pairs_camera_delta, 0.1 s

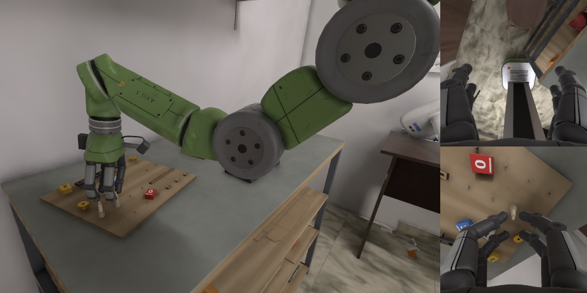R -258 104 534, -15 92 37, 7 38 -92, 16, tips 18 -16 147, 18 16 147, -18 16 147, -18 -15 146. L -264 117 117, -5 93 37, 16 -36 92, 126, tips 18 74 147, 18 -74 147, -18 -74 147, -18 74 147. Base. Camera 357, 6 -93 -37

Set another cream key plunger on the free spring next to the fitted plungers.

R: position x=+0 y=+2 z=+1 grip=-11 thumb thumb_x=+0 thumb_y=+5 thumb_z=+0 index index_x=+0 index_y=-6 index_z=+0 middle middle_x=+0 middle_y=-6 middle_z=+0 ring ring_x=+0 ring_y=+4 ring_z=+0 | L: position x=+0 y=+0 z=+0 rotation rx=+0.0 ry=+0.0 rz=+0.0 | base forward=+0 left=+0 turn_left=+0.0
